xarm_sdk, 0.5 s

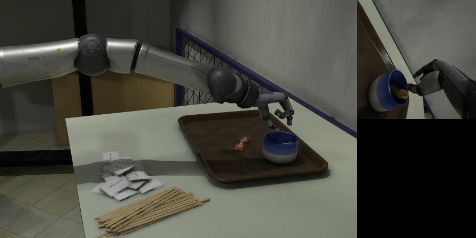R 518 -730 94, 14 -47 -87, 70 -58 42, 10, tips 13 23 105, 13 55 105, 6 37 62, -8 34 55. Camera -465 -962 507, 82 43 -38, 47 -88 0
arm.set_servo_cartesian([518.1, -730.0, 94.5, 154.3, 14.2, 43.9])
arm.set_gripper_position(104)
arm.move_thumb(12.6, 23.3, 104.7)
arm.move_index(12.5, 54.9, 105.2)
arm.move_middle(5.6, 36.6, 61.9)
arm.move_ring(-8.4, 33.7, 55.3)

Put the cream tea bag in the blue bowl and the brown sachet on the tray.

arm.set_servo_cartesian([483.8, -688.6, 184.3, 154.9, 8.3, 45.1])
arm.set_gripper_position(237)
arm.move_thumb(12.6, 15.9, 104.8)
arm.move_index(12.5, 62.7, 105.3)
arm.move_middle(5.6, 36.6, 62.0)
arm.move_ring(-8.4, 33.7, 55.0)
